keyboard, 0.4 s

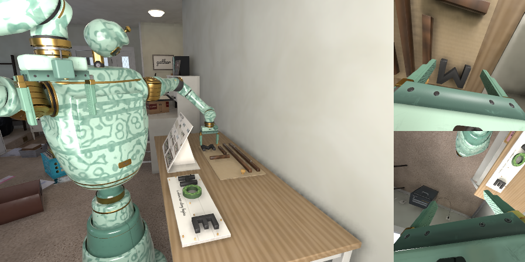R -294 89 435, 0 100 -1, 59 0 81, 110. L 82 477 1309, 0 100 0, -97 0 -22, 105. Base. Camera 548, 0 29 96, 100 1 0

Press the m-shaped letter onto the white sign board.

L> d2 f10 w23
